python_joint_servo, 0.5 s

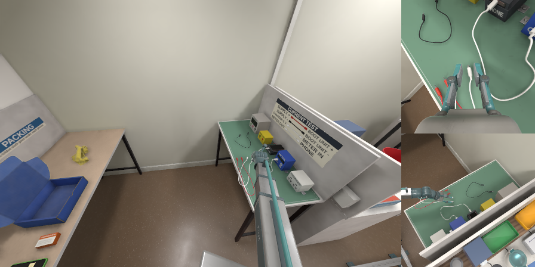R joints 0 78 96 90 -4 -34 24, 842 -11 70, 70 -4 -71, -28 -93 -22, 25. Torso joints 676. Base. Camera 37 195 877, 74 23 -63, 29 -96 0
arm.servo_j([0.002, 1.363, 0.096, 0.090, -0.072, -0.588, 0.422])
arm.gripper.move(0.025)
torso.move(0.676)
base.move(0.000, 0.000, 0.000)

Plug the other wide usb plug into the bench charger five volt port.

arm.servo_j([-0.028, 1.375, 0.104, 0.099, -0.148, -0.775, 0.263])
